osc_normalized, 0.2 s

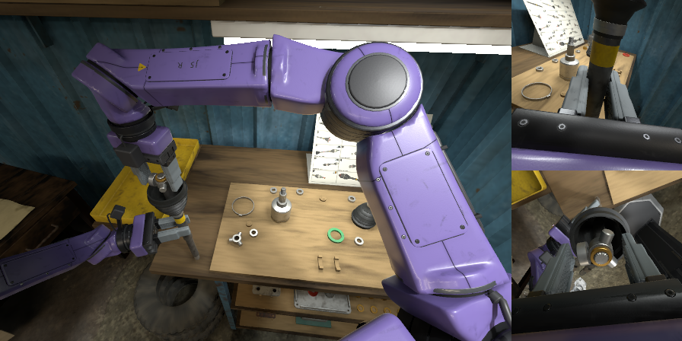R 496 21 366, -2 -2 -100, -63 -78 3, 62. L 492 11 191, -16 -99 1, -99 16 0, 25. Base. Head -23 45. Camera 124 -32 713, 65 -28 -71, -40 -92 0

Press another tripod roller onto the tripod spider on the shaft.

[-0.002, 0.007, 0.124, 0.000, 0.000, 0.000, -0.32, 0.000, 0.000, 0.000, 0.000, 0.000, 0.000, 0.69, 0.000, 0.000, 0.000, 0.000, 0.000]
